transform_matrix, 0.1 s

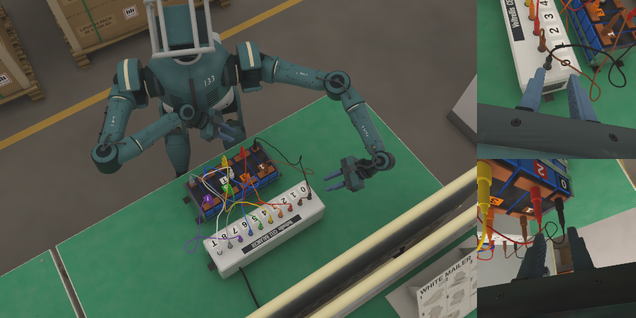R 238 109 209, 17 72 -67, -98 21 -2, 29. L 488 416 203, -4 -77 -64, -100 5 0, 30. Base. Camera 1085 72 1617, -47 3 -88, 15 99 -4
right matrix: -0.130 -0.977 0.170 0.238 -0.661 0.213 0.720 0.109 -0.739 -0.019 -0.673 0.209; gripper: 0.029
left matrix: -0.029 -0.999 -0.042 0.488 -0.636 0.050 -0.770 0.416 0.771 0.004 -0.636 0.203; gripper: 0.030
base: 0.000 0.000 0.000

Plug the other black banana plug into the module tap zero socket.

right matrix: -0.119 -0.986 0.119 0.237 -0.767 0.168 0.620 0.076 -0.631 -0.018 -0.776 0.248; gripper: 0.044
left matrix: -0.001 -1.000 -0.008 0.470 -0.743 0.006 -0.669 0.431 0.669 0.005 -0.743 0.244; gripper: 0.044
